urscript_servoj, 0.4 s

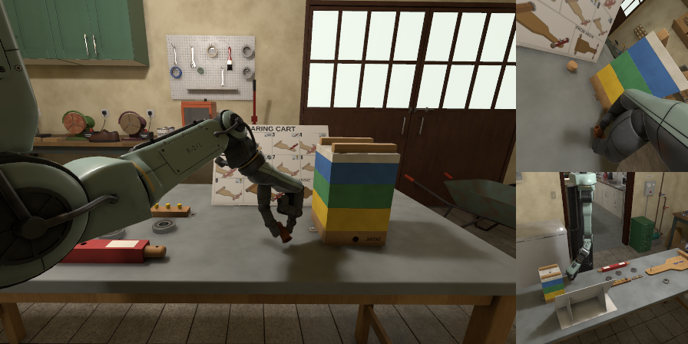R joints 31 -2 105 -33 -81 32, 395 -315 50, -25 -9 -96, 36 -93 0, 7, tips 19 38 148, 21 74 150, 8 54 76, -14 51 67. Torso joints 772. Camera -97 -208 325, 96 -9 -26, -9 -100 1
servoj([0.5399, -0.0413, 1.8364, -0.5743, -1.4116, 0.5573])
rq_move(240)
set_thumb([0.019, 0.038, 0.148])
set_index([0.021, 0.074, 0.150])
set_middle([0.008, 0.054, 0.076])
set_ring([-0.014, 0.051, 0.067])
set_torso([0.772])

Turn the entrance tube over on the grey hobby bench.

servoj([0.4157, 0.0746, 1.6270, -0.8122, -1.5752, 0.5866])
rq_move(255)
set_thumb([0.020, 0.051, 0.144])
set_index([0.023, 0.062, 0.146])
